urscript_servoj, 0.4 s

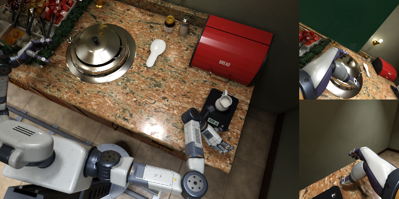R joints 49 94 -67 104 -150 115 -10, 320 -728 85, 14 -76 -63, -86 -42 31, 91, tips 14 -6 124, 21 100 126, 4 100 125, -12 100 122, -28 99 105. L joints 27 53 5 120 -99 58 -112, 537 238 263, 23 -92 -32, -97 -22 -8, 96, tips 15 12 123, 21 -106 124, 4 -106 125, -13 -107 122, -28 -104 102. Torso joints 654. Base. Camera 98 -419 1077, 33 11 -94, 22 -97 -4
servoj([0.8517, 1.6445, -1.1630, 1.8169, -2.6197, 2.0144, -0.1767]) # right
rq_move(13) # right
set_thumb([0.014, -0.006, 0.124]) # right
set_index([0.021, 0.100, 0.126]) # right
set_middle([0.004, 0.100, 0.125]) # right
set_ring([-0.012, 0.100, 0.122]) # right
set_little([-0.028, 0.099, 0.105]) # right
servoj([0.4690, 0.9242, 0.0799, 2.0888, -1.7221, 1.0059, -1.9515]) # left
rq_move(0) # left
set_thumb([0.015, 0.012, 0.123]) # left
set_index([0.021, -0.106, 0.124]) # left
set_middle([0.004, -0.106, 0.125]) # left
set_ring([-0.013, -0.107, 0.122]) # left
set_little([-0.028, -0.104, 0.102]) # left
set_torso([0.654])
set_base([0.000, 0.000, 0.0000])

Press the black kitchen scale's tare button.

servoj([0.0606, 1.8779, -0.4507, 1.9985, -2.2362, 2.0094, 0.1996]) # right
rq_move(15) # right
set_thumb([0.015, -0.006, 0.124]) # right
set_middle([0.004, 0.099, 0.125]) # right
set_little([-0.028, 0.100, 0.105]) # right
servoj([0.4727, 0.9236, 0.0758, 2.0854, -1.7228, 1.0061, -1.9521]) # left
set_base([0.000, 0.000, 0.0001])
